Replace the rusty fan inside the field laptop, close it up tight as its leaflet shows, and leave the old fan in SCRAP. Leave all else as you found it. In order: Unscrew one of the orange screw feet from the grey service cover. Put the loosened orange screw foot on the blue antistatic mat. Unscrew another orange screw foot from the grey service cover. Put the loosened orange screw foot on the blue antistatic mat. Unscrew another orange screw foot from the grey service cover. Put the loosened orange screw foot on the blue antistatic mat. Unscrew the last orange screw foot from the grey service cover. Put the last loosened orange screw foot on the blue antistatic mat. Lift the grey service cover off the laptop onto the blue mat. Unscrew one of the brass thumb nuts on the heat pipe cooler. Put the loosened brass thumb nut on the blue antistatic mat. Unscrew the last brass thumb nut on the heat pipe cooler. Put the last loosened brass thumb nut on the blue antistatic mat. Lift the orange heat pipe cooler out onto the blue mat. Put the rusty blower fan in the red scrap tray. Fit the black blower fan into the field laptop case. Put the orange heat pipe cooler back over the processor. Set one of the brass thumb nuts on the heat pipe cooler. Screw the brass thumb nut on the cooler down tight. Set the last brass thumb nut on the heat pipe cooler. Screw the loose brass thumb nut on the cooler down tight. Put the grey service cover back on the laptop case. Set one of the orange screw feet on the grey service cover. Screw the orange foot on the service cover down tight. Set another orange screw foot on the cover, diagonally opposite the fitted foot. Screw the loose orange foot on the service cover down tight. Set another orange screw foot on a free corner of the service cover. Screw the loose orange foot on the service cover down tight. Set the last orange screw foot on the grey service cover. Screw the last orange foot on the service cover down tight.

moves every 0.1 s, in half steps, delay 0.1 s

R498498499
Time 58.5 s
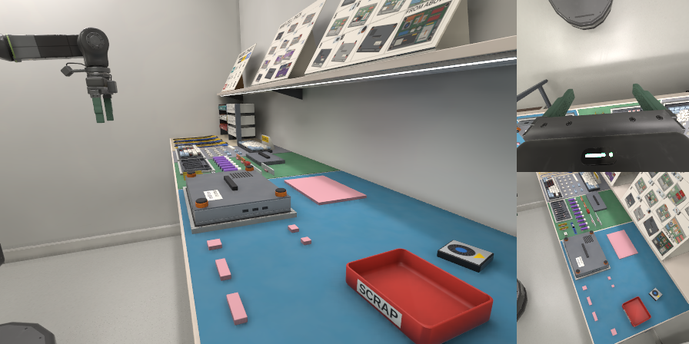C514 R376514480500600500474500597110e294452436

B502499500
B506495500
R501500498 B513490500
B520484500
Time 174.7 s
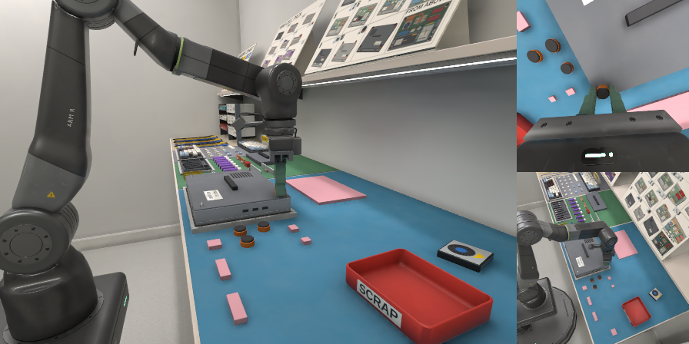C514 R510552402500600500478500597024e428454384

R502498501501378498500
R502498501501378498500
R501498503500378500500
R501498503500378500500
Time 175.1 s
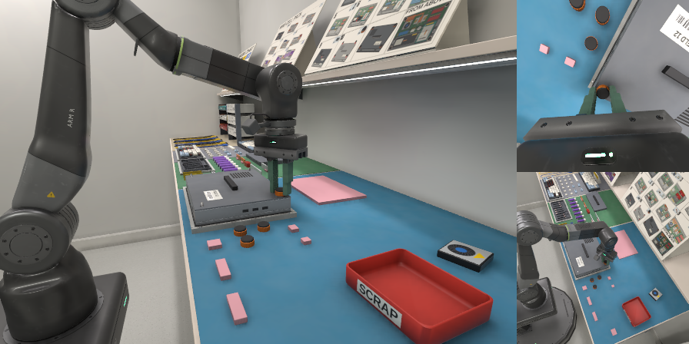C514 R510552402500600500410500544024e428454384

R499498502502378501500
R499498502502378501500
R499498502502378501500
R499498502500378500500
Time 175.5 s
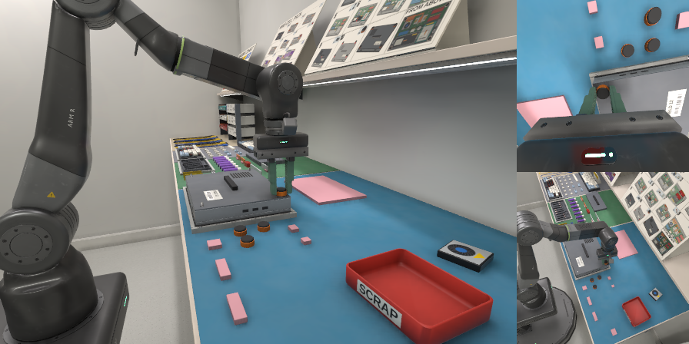C514 R511552402500600500410500457024e429454384

R497498501500378500500
R497498501500378500500
R497498501502378501500
R497498501502386501500
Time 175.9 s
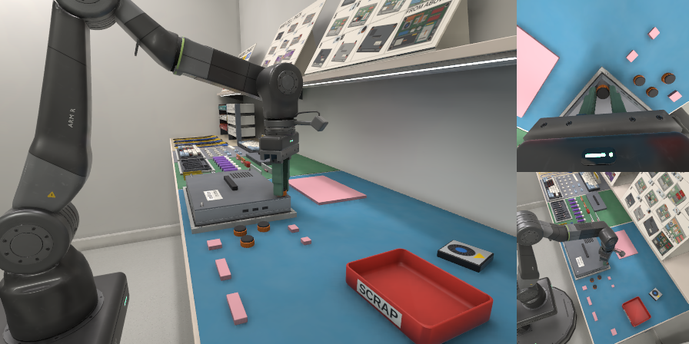C514 R511552402500600500477500403024e429454384

R497498501500428500500
R497498501500472500500
hold
hold
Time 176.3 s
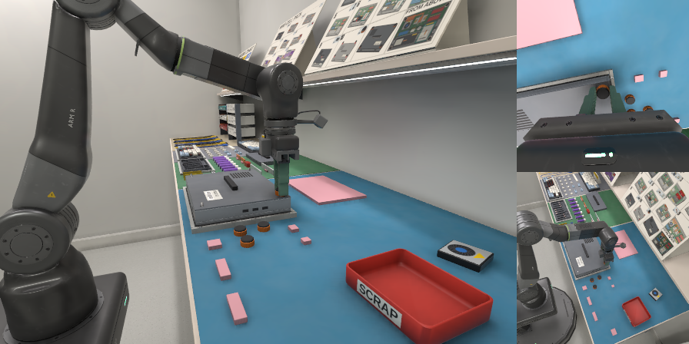C514 R511552402500600500521500402024e429454385

R496498499500508500510
R496498499500520500507
R496498499500560500500
R497498501500600500500
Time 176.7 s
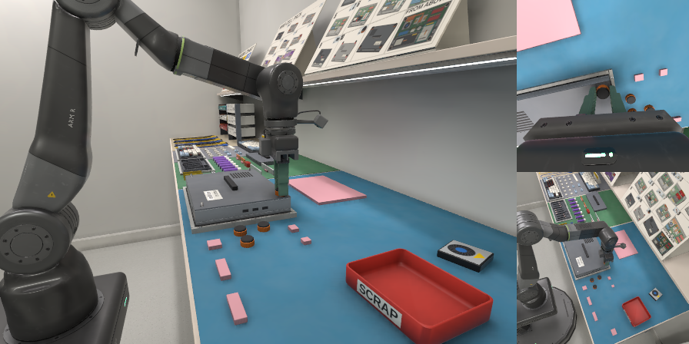C514 R511552402500600500510500400034e428454384

R498498499500618500500
R498500499500620500500
R498500499500622500500
R498500499500622500500
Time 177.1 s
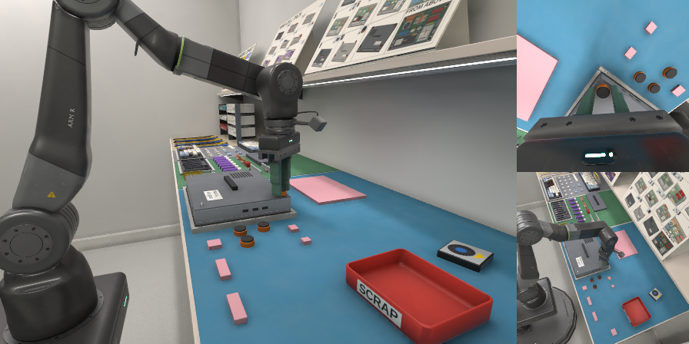C514 R511552402500600500431500427031e429454384

R498498499500622500500
R498498499500622500500
R498498499500622500500
R498500499500622500500
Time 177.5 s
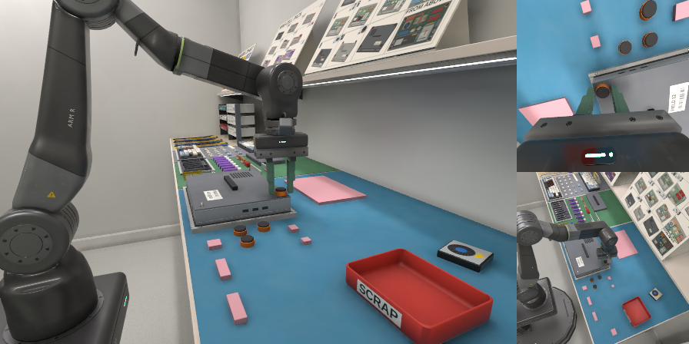C514 R510552402500600500400500508031e428454384

R498500499500622500500
R498498499500622500500
R498498499500622500500
R500498500500622500500
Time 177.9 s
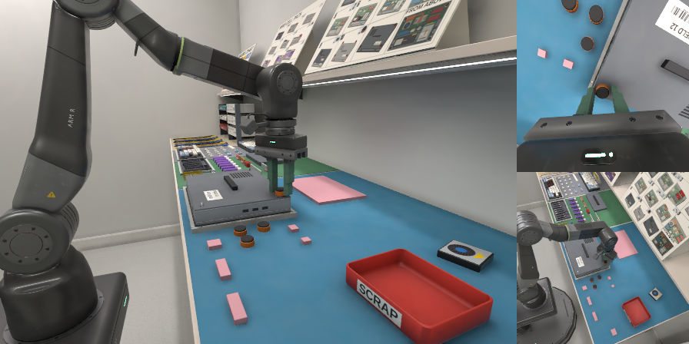C514 R510552402500600500444500583031e428454384

R500500500500622500500
R498500499500622500500
R498498499500622500500
R498498499500622500500
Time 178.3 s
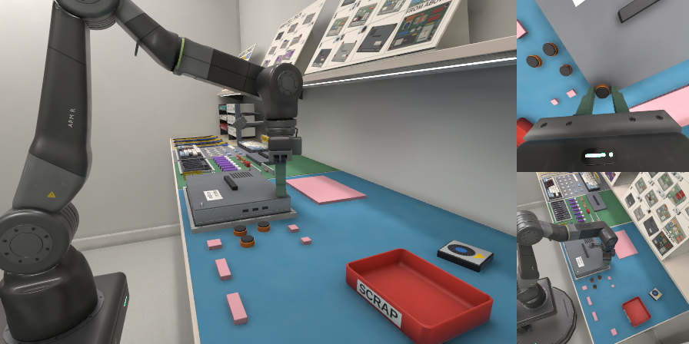C514 R510552402500600500530500595031e428454384

R498498499500622500500
R498500499500622500500
R498498499500622500500
R498498499500622500500
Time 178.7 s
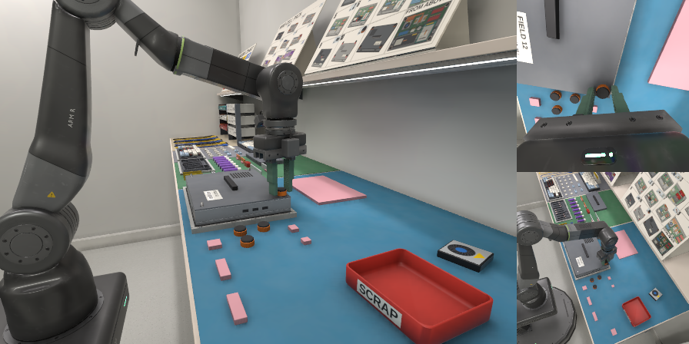C514 R511552402500600500593500536031e429454384

R498498499500622500500
R498500499500622500500
R498500499500622500500
R498498499498614499500
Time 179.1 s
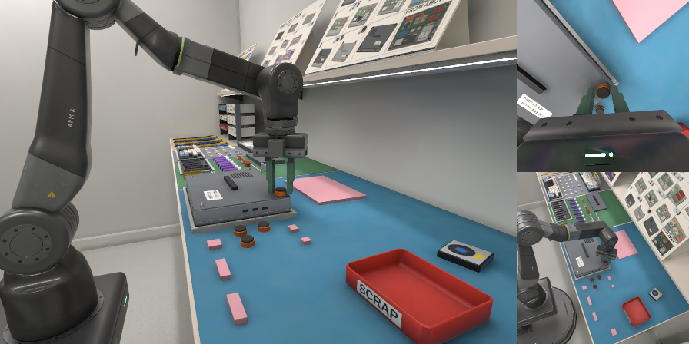C514 R510552402500600500586501450031e429454384

R500498500498572499500
R500498500501526498500
hold
R498498499500500500500
